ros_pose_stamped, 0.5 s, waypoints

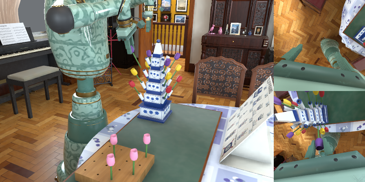R 321 -225 380, 12 33 -94, -21 -91 -35, 24. L 346 340 422, 0 0 -100, 1 -100 0, 110. Base. Camera 506 -1281 568, -14 93 -34, 99 15 1
right_pose: {position: {x: 0.3215, y: -0.2250, z: 0.3803}, orientation: {x: -0.977, y: 0.116, z: -0.042, w: 0.174}}
right_gripper: {position: 0.0242}
left_pose: {position: {x: 0.3462, y: 0.3401, z: 0.4223}, orientation: {x: -1.000, y: -0.004, z: 0.001, w: 0.000}}
left_gripper: {position: 0.1100}
base: {forward: 0.0000, left: 0.0000, turn_left: 0.000}

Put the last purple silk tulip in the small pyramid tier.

right_pose: {position: {x: 0.3264, y: -0.2076, z: 0.3721}, orientation: {x: -0.977, y: 0.110, z: -0.044, w: 0.176}}
right_gripper: {position: 0.0197}
left_pose: {position: {x: 0.3463, y: 0.3401, z: 0.4222}, orientation: {x: -1.000, y: -0.004, z: 0.001, w: 0.000}}
